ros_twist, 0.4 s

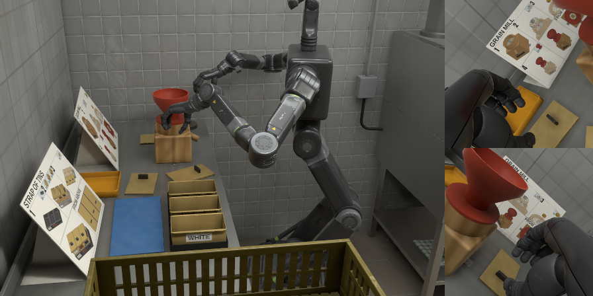R 450 -170 242, 32 17 -93, 82 45 36, 30, tips 15 25 124, 21 70 125, 4 69 125, -12 70 121, -27 72 109. L 486 261 237, 29 -1 -96, -93 24 -28, 36, tips 15 -21 124, 21 -72 125, 4 -73 125, -13 -73 122, -27 -75 109. Base. Camera 91 1900 900, 12 -91 -41, -99 -13 1

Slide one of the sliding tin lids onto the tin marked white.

right_twist: {linear: {x: 0.005, y: -0.011, z: -0.004}, angular: {x: 0.01, y: 0.00, z: 0.00}}
right_gripper: {position: 0.030}
right_thumb: {thumb_x: 0.000, thumb_y: 0.000, thumb_z: 0.000}
right_index: {index_x: 0.000, index_y: 0.000, index_z: 0.000}
right_middle: {middle_x: 0.000, middle_y: 0.000, middle_z: 0.000}
right_ring: {ring_x: 0.000, ring_y: 0.000, ring_z: 0.000}
right_little: {little_x: 0.000, little_y: 0.000, little_z: 0.000}
left_twist: {linear: {x: 0.005, y: -0.011, z: 0.000}, angular: {x: 0.01, y: 0.00, z: 0.00}}
left_gripper: {position: 0.036}
left_thumb: {thumb_x: 0.000, thumb_y: 0.000, thumb_z: 0.000}
left_index: {index_x: 0.000, index_y: 0.000, index_z: 0.000}
left_middle: {middle_x: 0.000, middle_y: 0.000, middle_z: 0.000}
left_ring: {ring_x: 0.000, ring_y: 0.000, ring_z: 0.000}
left_little: {little_x: 0.000, little_y: 0.000, little_z: 0.000}
cmd_vel: {linear: {x: 0.000, y: -0.001}, angular: {z: -0.002}}
